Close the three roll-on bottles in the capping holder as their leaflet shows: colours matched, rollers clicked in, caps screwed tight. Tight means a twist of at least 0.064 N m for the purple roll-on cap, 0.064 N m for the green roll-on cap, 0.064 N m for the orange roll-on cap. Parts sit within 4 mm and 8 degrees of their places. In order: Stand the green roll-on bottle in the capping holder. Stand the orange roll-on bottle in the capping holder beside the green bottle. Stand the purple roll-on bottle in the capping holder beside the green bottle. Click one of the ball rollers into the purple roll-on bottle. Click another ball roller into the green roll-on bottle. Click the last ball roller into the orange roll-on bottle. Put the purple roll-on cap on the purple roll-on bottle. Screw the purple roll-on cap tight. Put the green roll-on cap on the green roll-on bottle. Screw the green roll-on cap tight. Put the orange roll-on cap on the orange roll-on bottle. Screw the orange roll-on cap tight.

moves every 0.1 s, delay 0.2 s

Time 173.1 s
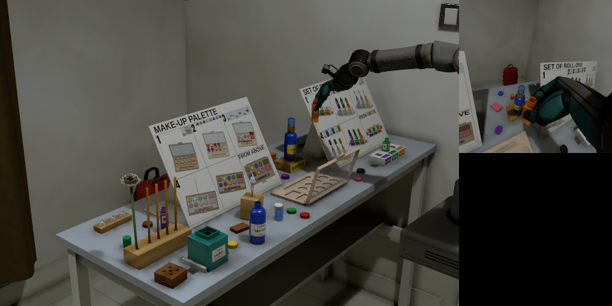C520 R571624698451587499499501600016t514523605i517552605m504552605e658576625

B493432506
B493435505
B494439505
B494443505
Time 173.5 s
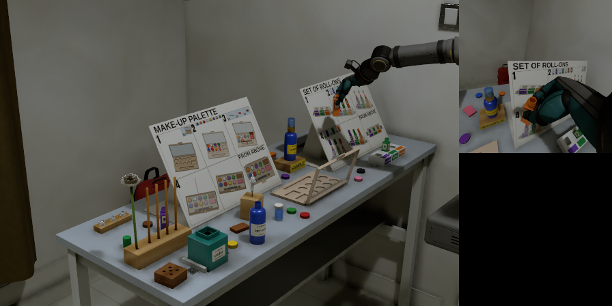C520 R593624717451587498497501600016t514523604i517552605m504552605e684576648

B494446505
B495449504
Rt500517495 B495453504
B496458503
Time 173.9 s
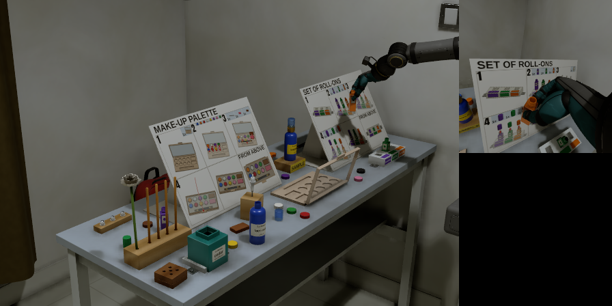C520 R608624731451587498496501600016t513523604i517552605m504552605e699576663

B496463503
B497467503
B497472503
B497476502
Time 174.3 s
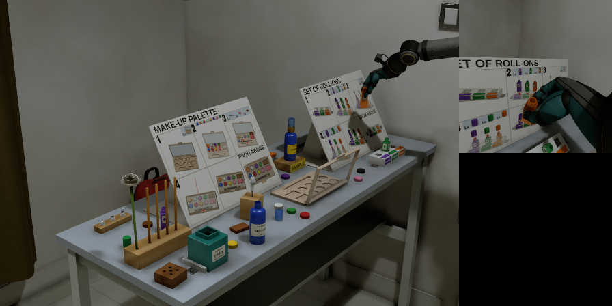C520 R617624740451587497495501600016t512523604i517551605m504553605e708576672

B498481501
B499486501
B499491501
hold
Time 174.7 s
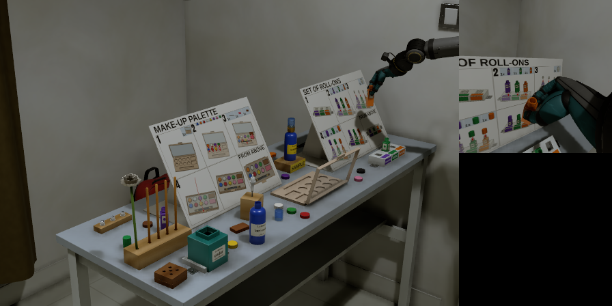C520 R623624746451587497495501600016t512523604i517551605m504553605e715576679

hold
hold
hold
hold
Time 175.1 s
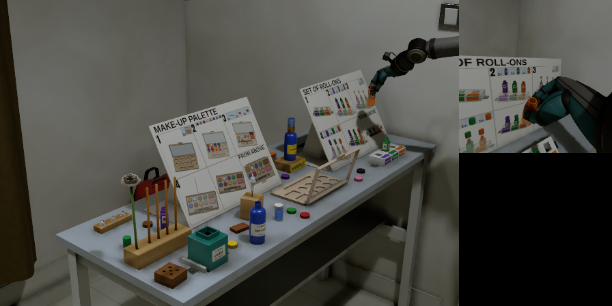C520 R624624746451587497495501600016t512523604i517551605m504553605e717576680

R502502502500497500500
R505505505500494500500
R512514511500488501500
R519522515501483501500
R524532518501477501500
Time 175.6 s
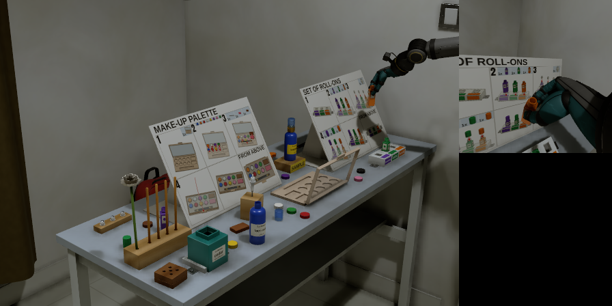C520 R625625747451587496492500600016t512523604i517551605m504553605e718576681

R527538517501474501500
R528542514502472502500
R529544511502471502500
R529547508502471502500e536568526
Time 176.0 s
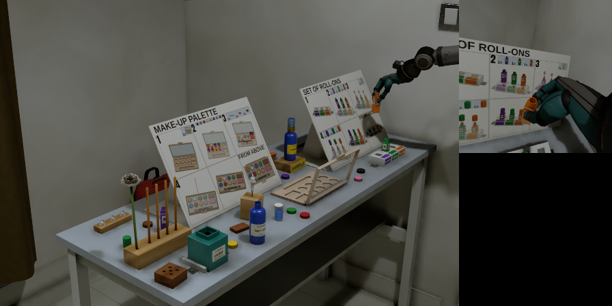C520 R632635752453587484467500595016t512523604i517551605m504553605e730588691

R529550505502471501500e529570521
R529551503502473501500e522566515
R527548502502476501500e515557509
R521538502502482501500e509543505
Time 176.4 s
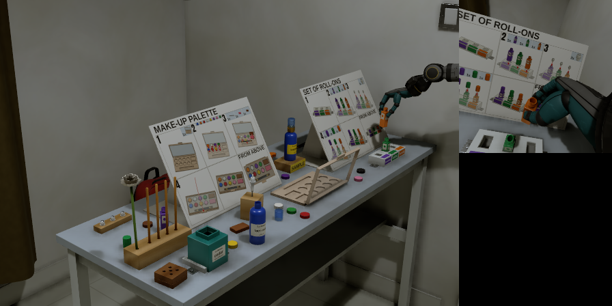C520 R640648754457586473443497582016t512523604i517551605m504553605e738604697

R514526502501487501500
R508515502
hold
R501502500500499499500
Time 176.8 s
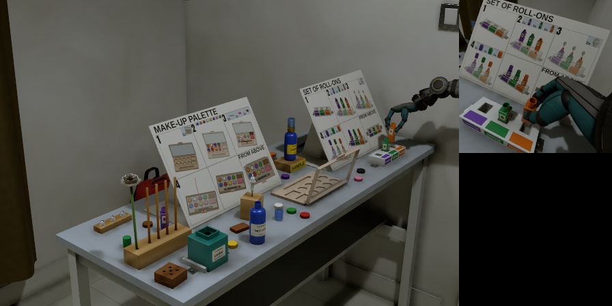C520 R648662754463587466426495567016t512523604i517551605m504553605e742620700

hold
hold
hold
hold
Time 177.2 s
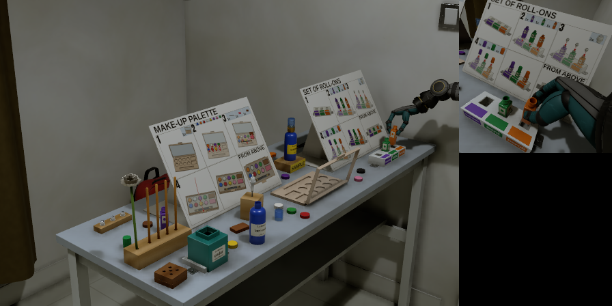C520 R649664755465587465424495565016t512523604i517551605m504553605e742622700

R500500501499500499500
R500501502497501498500
R500503502495502496500t503517495i501488496m499495498
R499506502494503495500
R499512501
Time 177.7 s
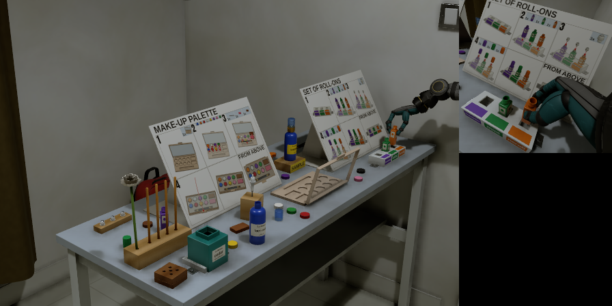C520 R649664755465587464424497565016t512523604i517551605m504553605e741621700

R500518501497501497500
R500520500
R500518500
R500512500
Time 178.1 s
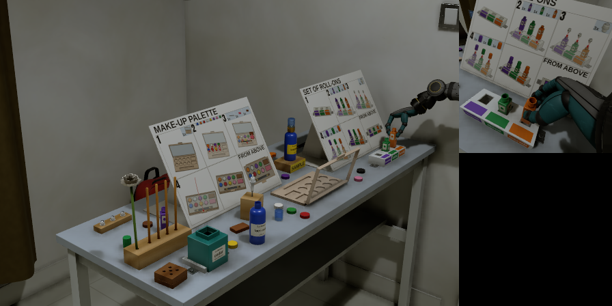C520 R649667755468586460426503567016t513523605i519551606m503553605e739621701

hold
hold
hold
R500500500
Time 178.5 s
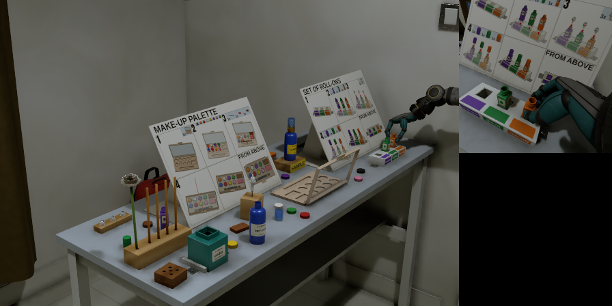C520 R649672755469586460426504567016t513523605i519551606m503553605e738623702

hold
Rt501509498i499494498m500498499
Rt499500500i500499500m500499500
Rt500499500i500501500m500501500
Rt500499500i500502500m500502500
Rt500499500i500502500m500503500
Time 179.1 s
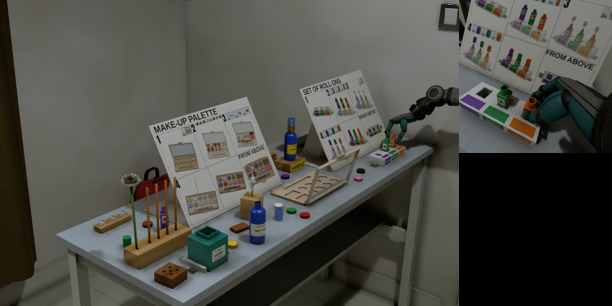C520 R649672755469586460426504567018t513521605i519552606m503553605e738623702

Rt500498500i500503500m500503500
Rt500494500i500509500m500507500
Rt500496500i500508500
Ri499505500
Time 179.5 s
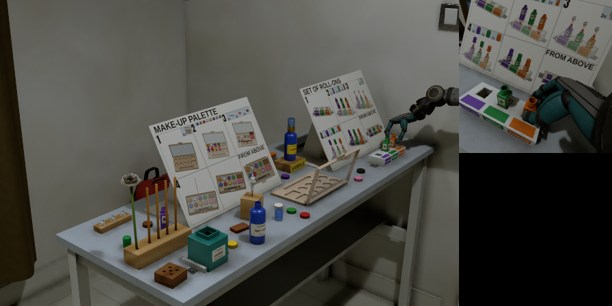C520 R649672755469586460426504567023t512520605i519555606m503556605e738623702

hold
Rm501500500
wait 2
Rt500501500
hold
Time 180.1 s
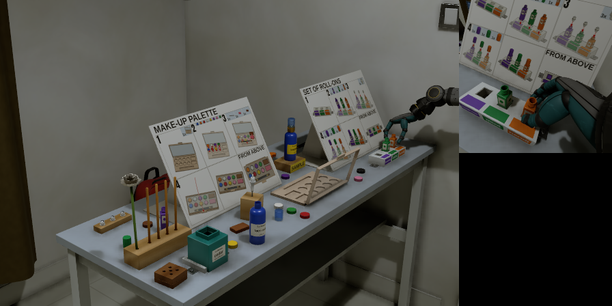C520 R649672755469586460426504567032t512517605i518561606m504561605e738623702

hold
R499500500e498494500
Re496482499
Re492470498
Re488465498
Re484463497
Re482465496
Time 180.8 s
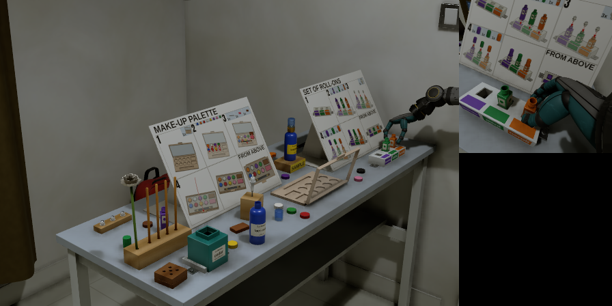C520 R649672755469586460425504566032t512517605i518561606m504561605e736616701

Re479467495
Re478470494
Re476473494
Re474476494
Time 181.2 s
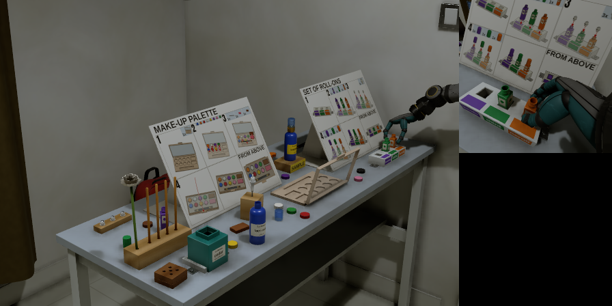C520 R649672755469586460425504566032t512517605i518561606m504561605e732608701

Re473478493
Re471480493
R500499501e472483492
Re480489494
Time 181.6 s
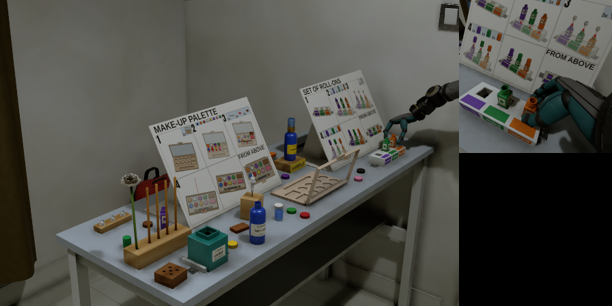C520 R649672755469586460425504567032t512517605i518561606m504561605e722598698

hold
hold
hold
hold
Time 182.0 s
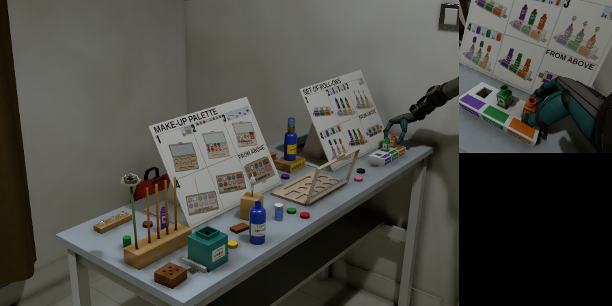C520 R649672755469586460426504567032t512517605i518561606m504561605e717596697

R501493501t500498500i500502500m500502500
R502485503500502500500
R502470505502509499500
R501457507503519498500
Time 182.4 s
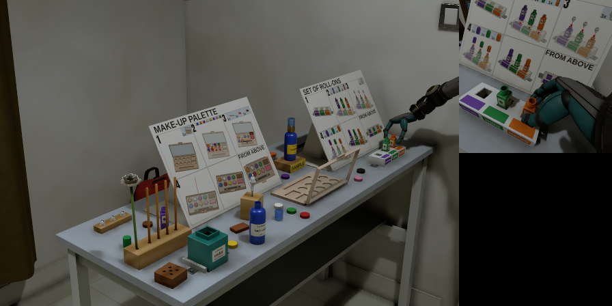C520 R649671755469586460426504567033t512517605i518562606m504562605e717595697

R495447506504531497500
R490444504504540496500
R484449501503541497500
R482456498503539499500
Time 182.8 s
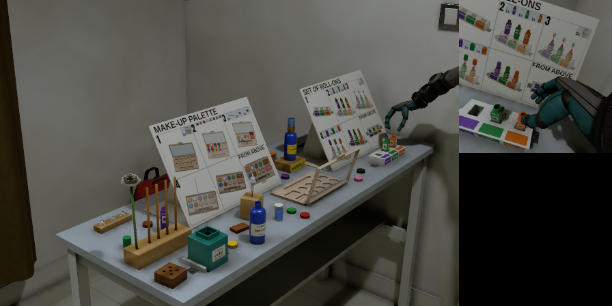C520 R649658758463588470442504581035t512516605i518563606m504563605e716586691

R481464496502534501500
R480470494502530502500
R479475492501527503500
R479477491501524504500
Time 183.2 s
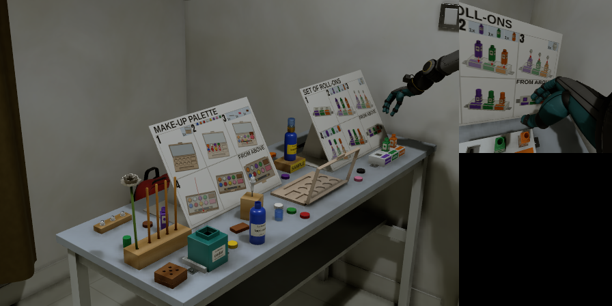C520 R642644758455589491484502599035t512515605i518563606m504563605e704572672

R478477488501523505500
R479476486502523505500
R481473484502522506500
R484470483503520506500
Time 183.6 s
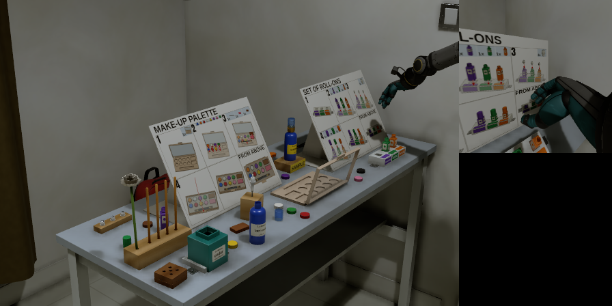C520 R636636754450587504510501600035t512515605i518563606m504563605e694570662

R491472485502516505500
R496478488502512504500
R500486493
hold
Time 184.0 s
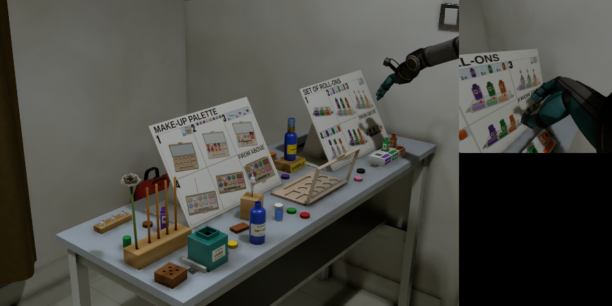C520 R632627750447583516529500596035t512515605i518563606m504563605e690569651

R501498499500501500500
hold
R500500500
hold
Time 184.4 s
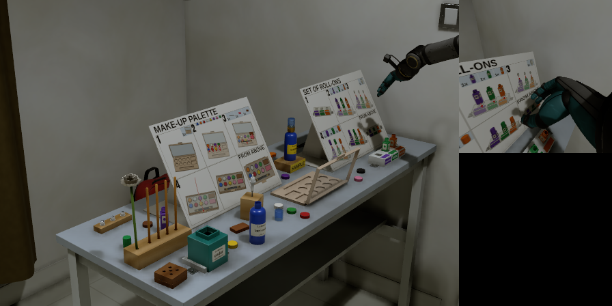C520 R632626749447583518532499595035t512515605i518563606m504563605e690569650

hold
B499503499
B498507497
B497511495
B496514494
B496518492
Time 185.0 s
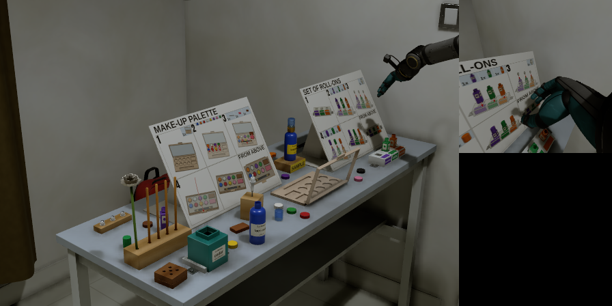C520 R632626748447583518532500595035t512515605i518563606m504563605e689569649

B495522491
B494526489
B492529488
B492533486
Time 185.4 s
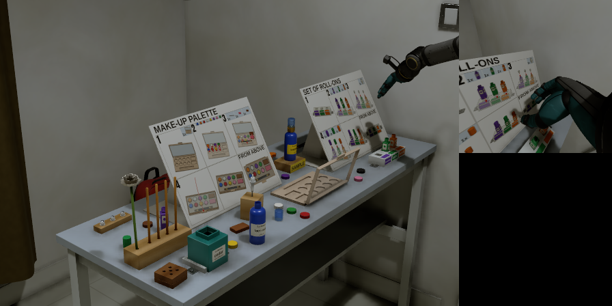C520 R631626743447583519534500594035t512515605i518563606m504563605e687569643

B491536485
B490540483
B489543482
B489546480
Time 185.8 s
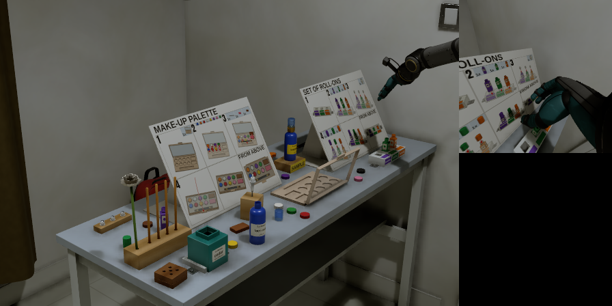C520 R629626733448583522538500592035t512515605i518563606m504563605e679569630

B488549479
B488552478
B487555477
B486558475
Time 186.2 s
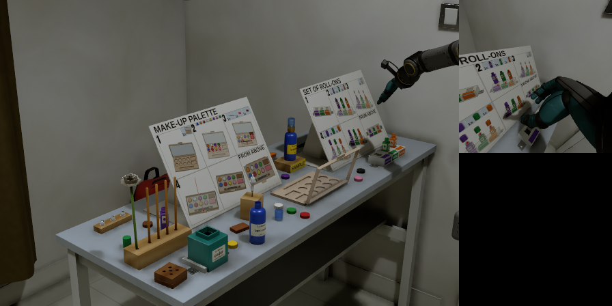C520 R626626721450583525544500590035t512515605i518563606m504563605e670569615

B485560474
B485563473
B485565473
B484567472
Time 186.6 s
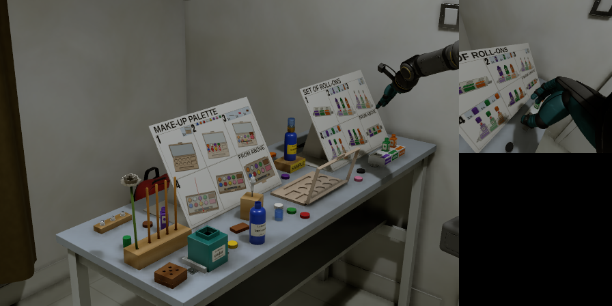C520 R622626706452583528550500587035t512515605i518563606m504563605e658569597

B484569470
B484571469
B483573469
B482575469
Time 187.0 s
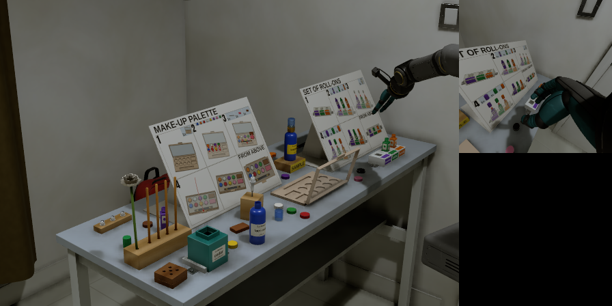C520 R616626692454583532556500583035t512515605i518563606m504563605e647569583

B482576468
B482577467
B482578467
B482579467
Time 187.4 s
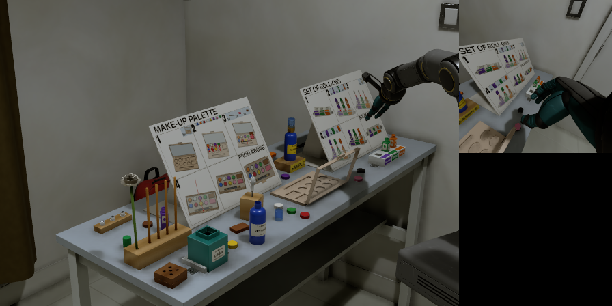C520 R606626672457583536564499577035t512515605i518563606m504563605e623569558

B482580466
B482580466
B482580466
B482580466
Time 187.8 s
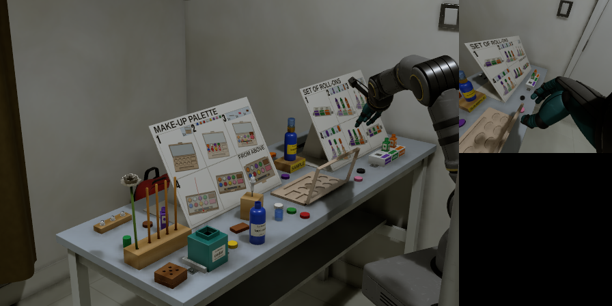C520 R595626654461583540571499570035t512515605i518563606m504563605e601569540

B481581466
B481580466
B482580466
B482579466
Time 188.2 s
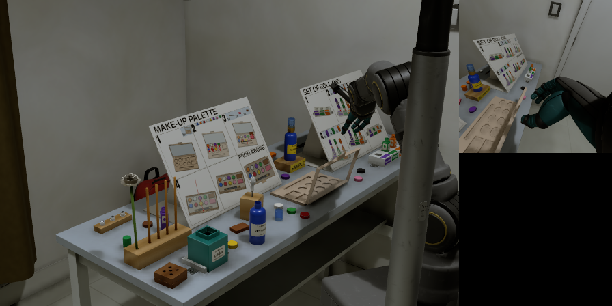C520 R582626638465583544578499563035t512515605i518563606m504563605e578569523

B482578467
B482577467
B483576468
B483575468
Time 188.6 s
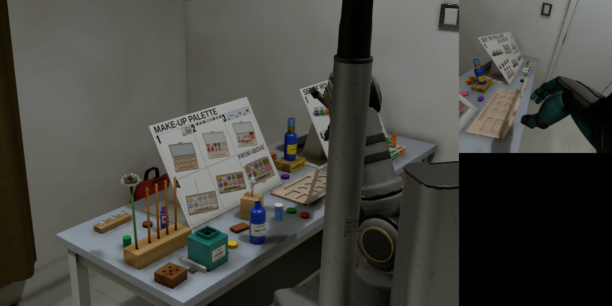C520 R570626625469583547583499556035t512515605i518563606m504563605e559569513

B483573469
B483572470
B483570471
B484568471
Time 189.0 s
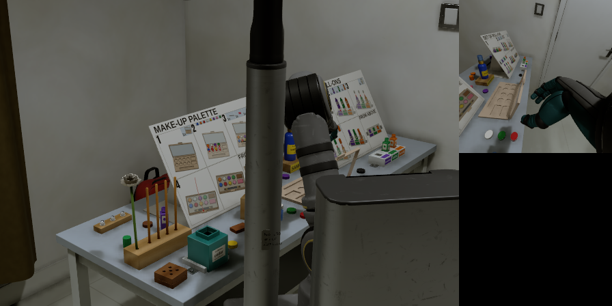C520 R554626610474583549588499548035t512515605i518563606m504563605e529569499

B485565472
B485563473
B485561474
B486559475
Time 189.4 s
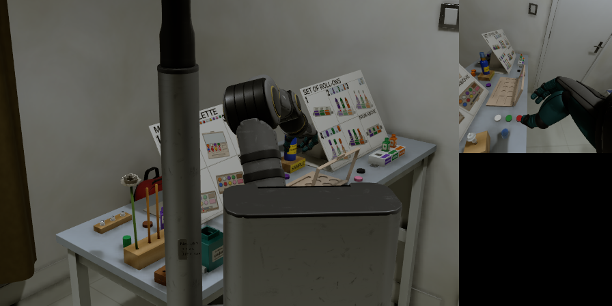C520 R540626600478583551591499541035t512515605i518563606m504563605e506569491

B487556476
B488552478
B488549479
B489546480
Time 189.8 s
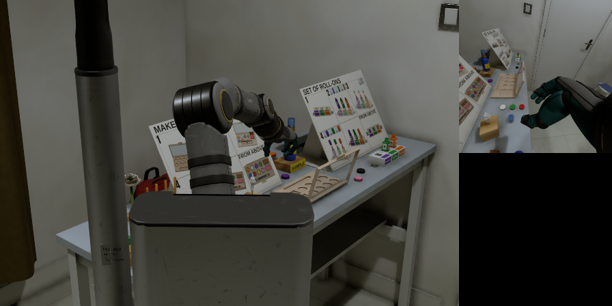C520 R528626592481583553594499534035t512515605i518563606m504563605e486569485

B489544481
B490541483
B491537485
B492533486
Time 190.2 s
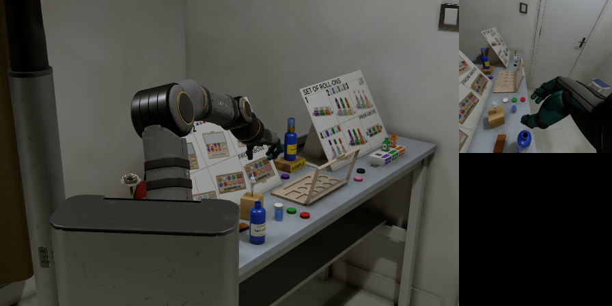C520 R519626587484583554595499530035t512515605i518563606m504563605e474569483

B492529487
B493526489
B494523490
B496519492
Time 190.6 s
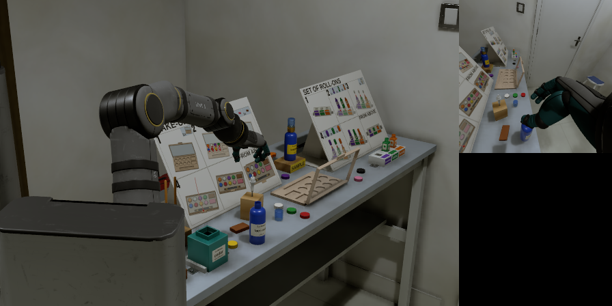C520 R510626583486583554597499526035t512515605i518563606m504563605e460569480

B496515493
B497511495
B498508497
hold
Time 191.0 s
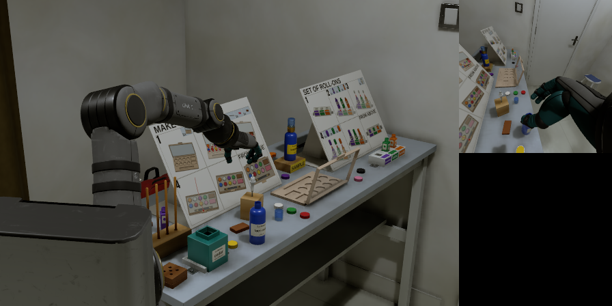C520 R507626581487583554597499524035t512515605i518563606m504563605e455569480

hold
hold
hold
hold
